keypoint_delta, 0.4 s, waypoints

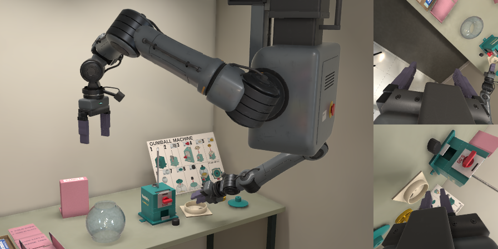R 50 764 1862, -67 51 54, -71 -66 -26, 23. L -285 371 1408, 0 100 0, 45 0 89, 94. Base. Camera 864, 0 23 97, 100 -1 0

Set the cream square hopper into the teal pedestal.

R509482564557540492544575477 L500500500 B500500500
